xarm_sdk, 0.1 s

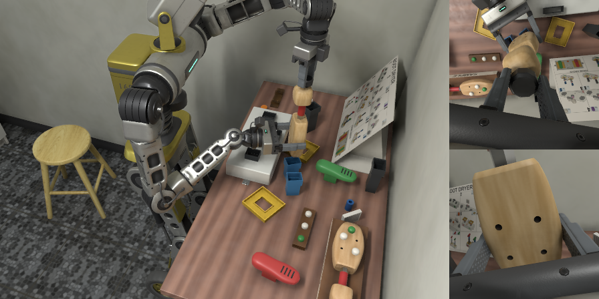R 447 19 205, 94 33 0, 33 -94 1, 83. L 440 19 417, 0 0 -100, 38 93 0, 35. Base. Camera 479 -916 1037, -20 68 -70, 96 28 -1
right.set_servo_cartesian([447.1, 18.9, 204.8, 104.4, -89.6, 95.1])
right.set_gripper_position(642)
left.set_servo_cartesian([439.6, 18.9, 416.8, 180.0, 0.0, 157.8])
left.set_gripper_position(272)
base.move(0.0, 0.0, 0.0)

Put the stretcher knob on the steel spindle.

right.set_servo_cartesian([446.9, 19.1, 206.2, 56.2, -89.6, 143.4])
right.set_gripper_position(565)
left.set_servo_cartesian([440.0, 19.6, 416.2, 180.3, -0.3, 130.8])
left.set_gripper_position(0)
